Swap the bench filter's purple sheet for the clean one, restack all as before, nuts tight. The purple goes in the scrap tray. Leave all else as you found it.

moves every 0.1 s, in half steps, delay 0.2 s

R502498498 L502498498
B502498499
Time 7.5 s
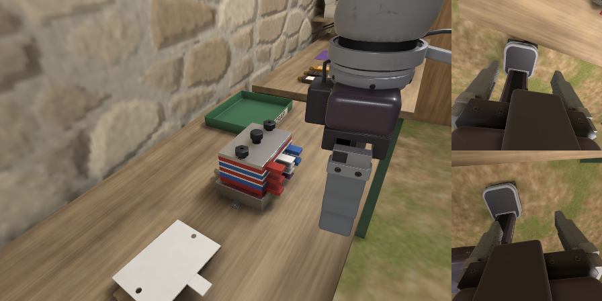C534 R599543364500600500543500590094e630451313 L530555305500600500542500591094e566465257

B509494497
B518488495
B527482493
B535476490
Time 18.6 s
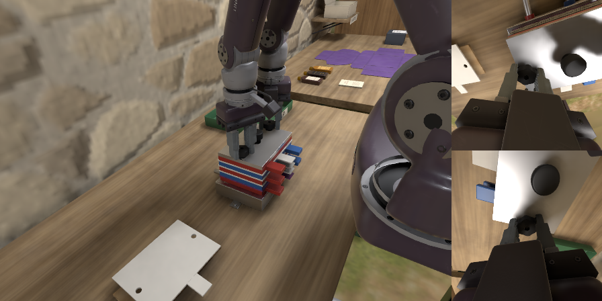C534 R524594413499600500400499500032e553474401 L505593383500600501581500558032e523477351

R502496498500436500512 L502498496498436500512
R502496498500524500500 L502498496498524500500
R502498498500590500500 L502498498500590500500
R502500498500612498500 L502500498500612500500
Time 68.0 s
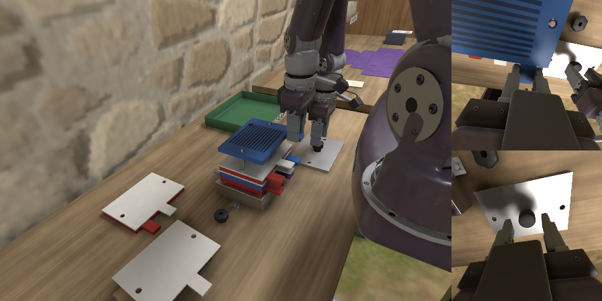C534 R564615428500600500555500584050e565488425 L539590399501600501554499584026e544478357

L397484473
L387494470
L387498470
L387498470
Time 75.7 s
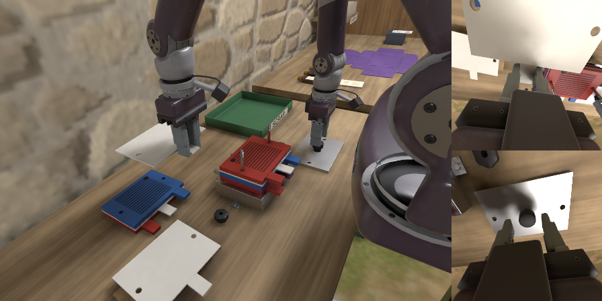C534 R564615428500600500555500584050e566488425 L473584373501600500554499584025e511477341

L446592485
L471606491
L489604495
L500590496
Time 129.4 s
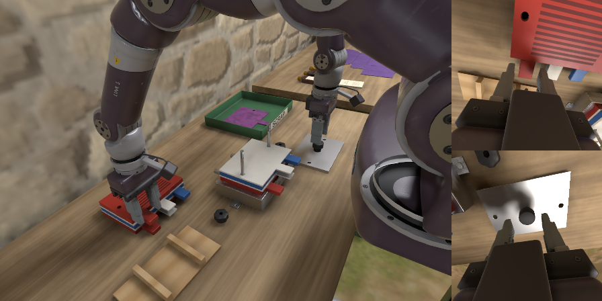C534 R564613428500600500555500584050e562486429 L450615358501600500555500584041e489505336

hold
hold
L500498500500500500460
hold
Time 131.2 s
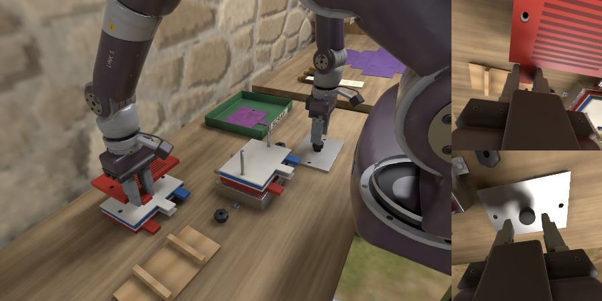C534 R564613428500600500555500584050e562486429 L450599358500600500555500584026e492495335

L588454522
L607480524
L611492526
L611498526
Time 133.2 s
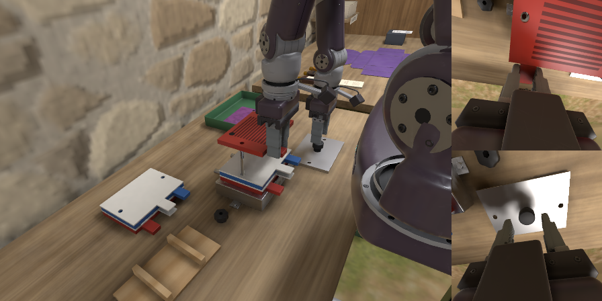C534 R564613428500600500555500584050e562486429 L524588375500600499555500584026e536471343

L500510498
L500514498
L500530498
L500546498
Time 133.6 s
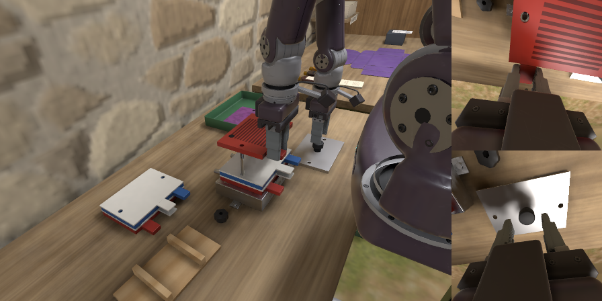C534 R564613428500600500555500584050e562486429 L524590375500600500554500584026e536472344

L502560498
L502562496
L502550498
L502534496
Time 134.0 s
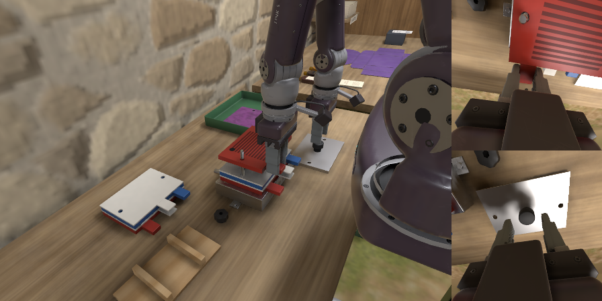C534 R564613428500600500555500584050e562486429 L524601375500600499554501584026e534479350

L500514498
L500502498
hold
hold
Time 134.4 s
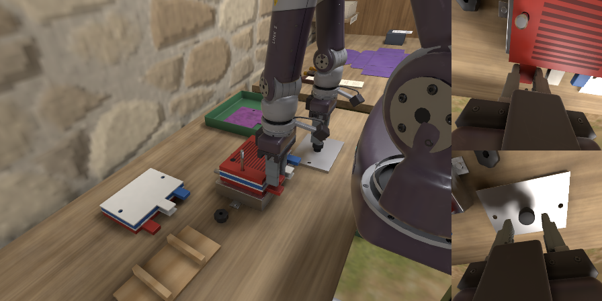C534 R564613428500600500555500584050e562486429 L524608376500600500554500584026e532485354

L502498496500500500516
hold
L500498498
hold
L500492498
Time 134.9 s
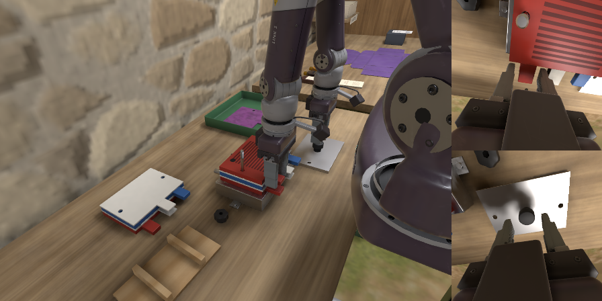C534 R564613428500600500555500584050e562486429 L524607375500600500554500584042e532485354

L502476498
L502450498
L500420498
L480412496
L447426493
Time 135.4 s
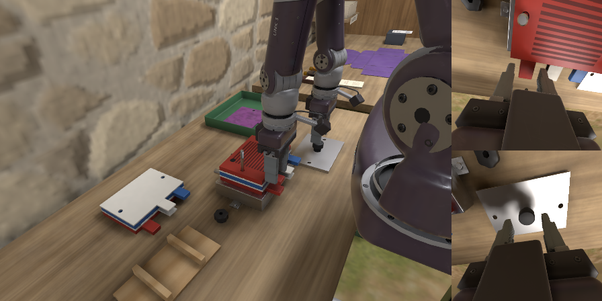C534 R564613428500600500555500584050e562486429 L524602376500600500554500584042e533481351

L417450490
L395476490
L384494489
L382500487
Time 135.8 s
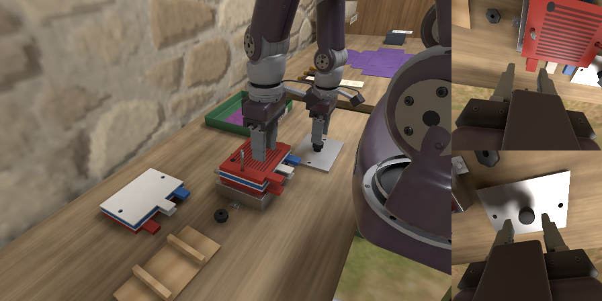C534 R564613428500600500555500584050e562486429 L514587374500600500554499584042e531471342

L382500485
L382500485
L382500485
L382500485
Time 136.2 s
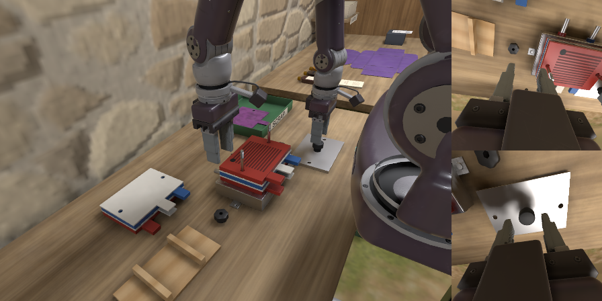C534 R564613428500600500555500584050e562486429 L490587373501600500554499584042e518475340

L392516486
L409542488500502502500
L439572492
L471594495500500502500
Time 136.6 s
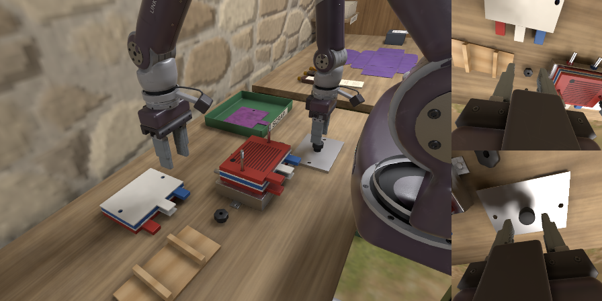C534 R564613428500600500555500584050e562486429 L466588370501600500554500584042e504483339

L494596497
L502576498
L502548498
hold
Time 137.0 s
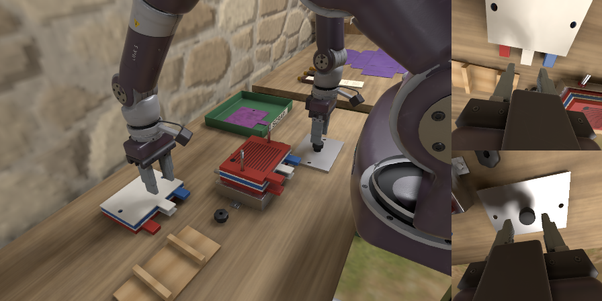C534 R564613428500600500555500584050e562486429 L457605370501600500554500584042e495497342

hold
hold
hold
L502518498
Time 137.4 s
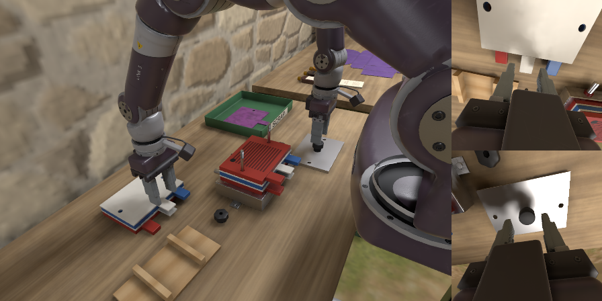C534 R564613428500600500555500584050e562486429 L457611369500600500554500584042e494502343

L502536498
L502540498
L502532500
L502520498
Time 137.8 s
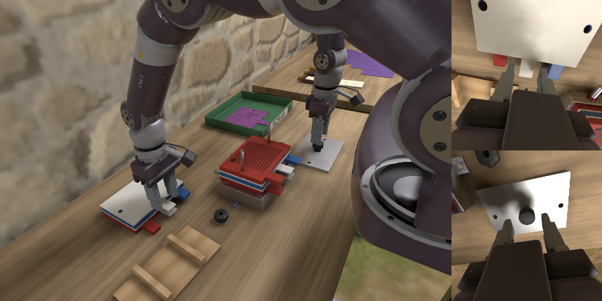C534 R564613428500600500555500584050e562486429 L458616369500600500554500584042e493505344

hold
L502498498
hold
hold
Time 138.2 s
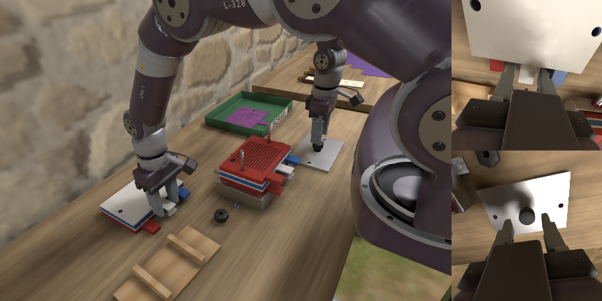C534 R564613428500600500555500584050e562486429 L458620369500600500554500584042e493509344

L502498500500500500480
hold
hold
hold
L500494498
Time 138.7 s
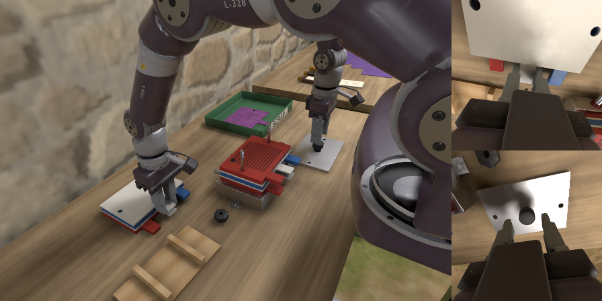C534 R564613428500600500555500584050e562486429 L458620370500600500554500584025e493508344

L500474498500500500495
L502448498
L502418498
L502398500500500500500
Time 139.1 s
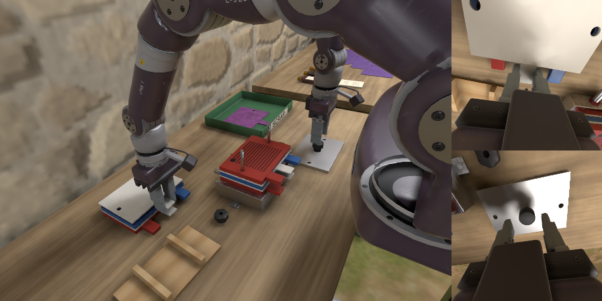C534 R564613428500600500555500584050e562486429 L458617369500600500554500584025e493507344

L506388501
L518392502
L551418511
L584452520
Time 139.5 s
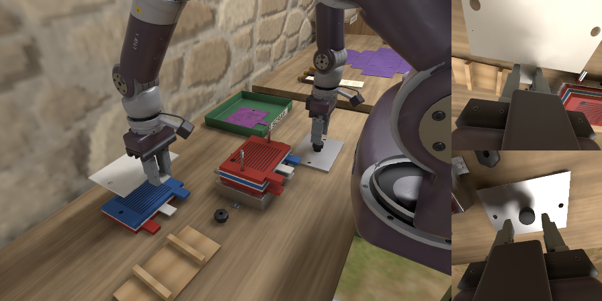C534 R564613428500600500555500584050e562486429 L459596370499600500554500584025e498492341

L605478524
L613492526
L615498525
L613498526
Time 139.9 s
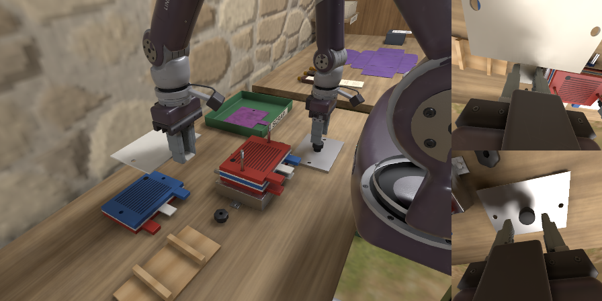C534 R564613428500600500555500584050e562486429 L476587374499600500554500584025e509480341

L613498526
L613498526
L615500525
L613500526
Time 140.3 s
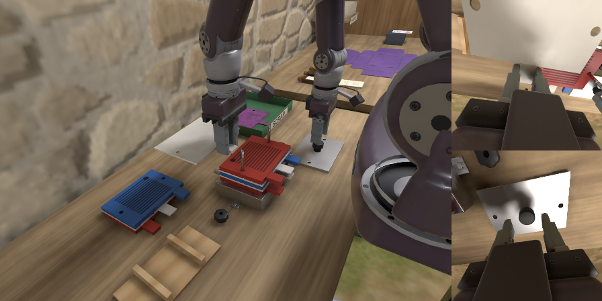C534 R564613428500600500555500584050e562486429 L500587379499600500554501584025e522475344

L611500526
L605502522
L578510515
L547518510
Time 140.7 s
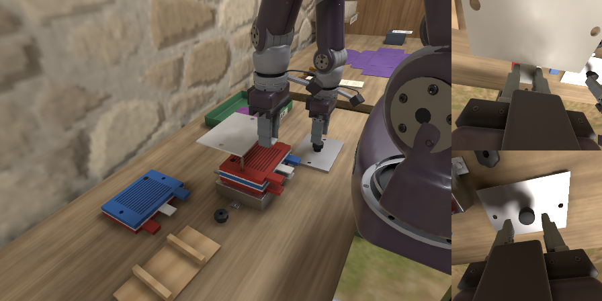C534 R564613428500600500555500584050e562486429 L523587385499600500554501584025e535473347

L520516504
hold
hold
hold
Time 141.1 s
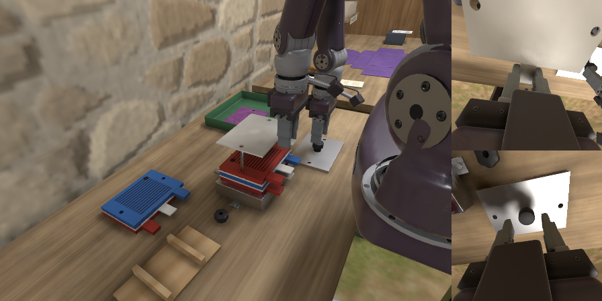C534 R564613428500600500555500584050e562486429 L531590387500600500554500584025e540475350

L502498498
L502498498
L502500498
L502504498
L502508498
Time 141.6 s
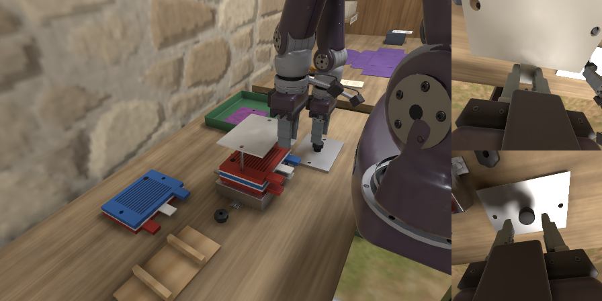C534 R564613428500600500555500584050e562486429 L532590387500600500554500584025e540475350

L500512496
L500520496
L500534496
L502546498
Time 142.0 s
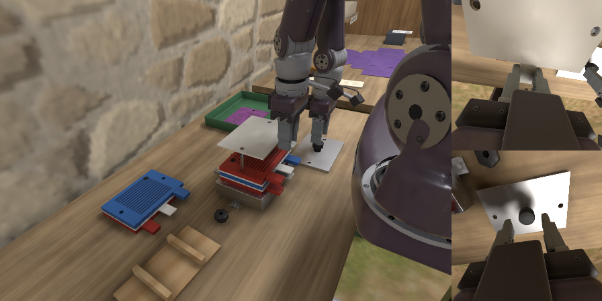C534 R564613428500600500555500584050e562486429 L532592387500600500554500584025e540476351

L502550498
L502546498
L500536496
L500520496
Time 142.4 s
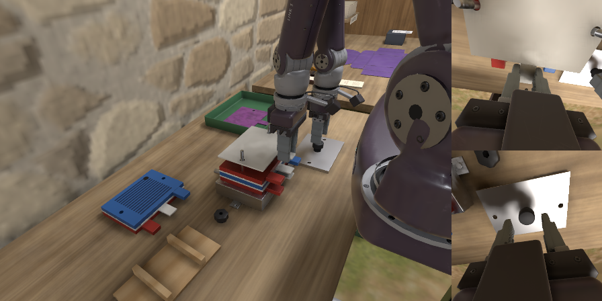C534 R564613428500600500555500584050e562486429 L532601387501600500554500584025e539482356

hold
L502500498
hold
hold
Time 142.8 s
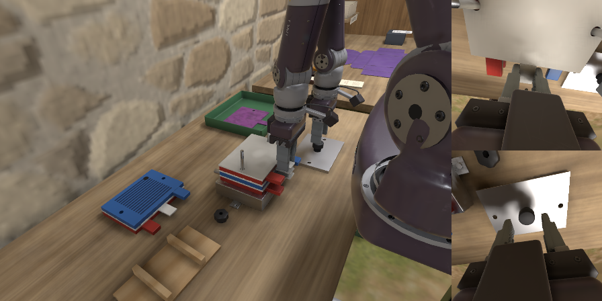C534 R564613428500600500555500584050e562486429 L532606387500600500554500584025e538486358

L500500498500500500516
hold
hold
hold
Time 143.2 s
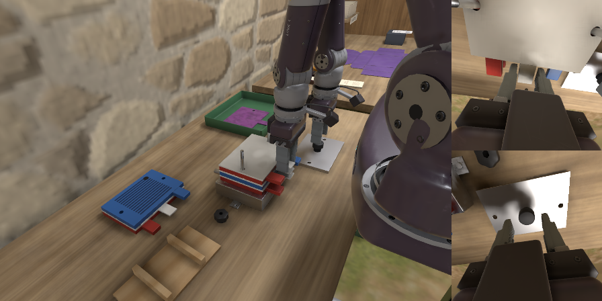C534 R564613428500600500555500584050e562486429 L532606387500600500554500584041e538486358

L502490496
L502474496
L500450498
L498422500
L478416496
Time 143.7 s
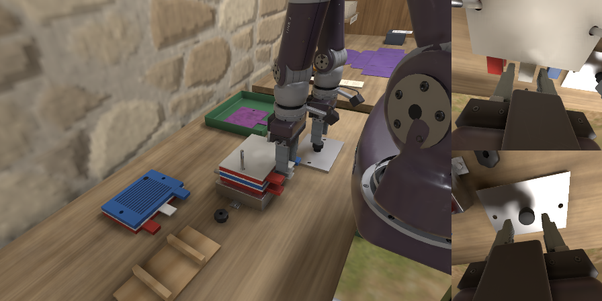C534 R564613428500600500555500584050e562486429 L532604387500600500554500584041e539484357

L441430491
L409458488
L389482490
L382496487
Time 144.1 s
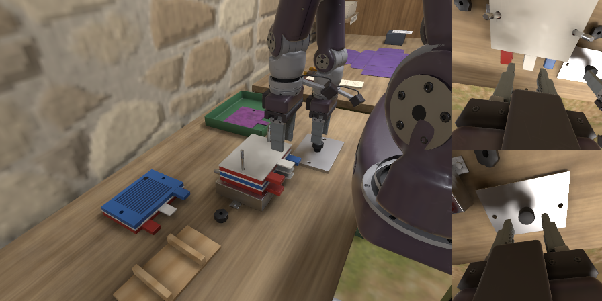C534 R564613428500600500555500584050e562486429 L526589386500600501554499584041e537474349

L382498487
L382500485
L382500485
L382500485
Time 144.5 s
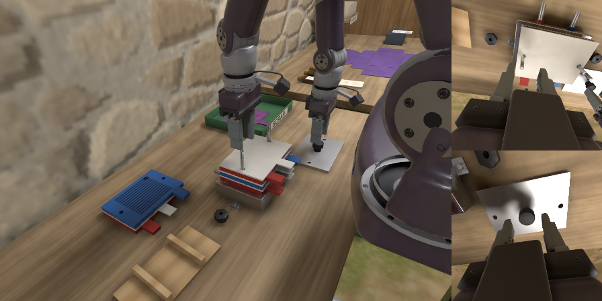C534 R564613428500600500555500584050e562486429 L502587385501600500554499584041e524476347

L382500487
L394518488
L417552490
L447582493
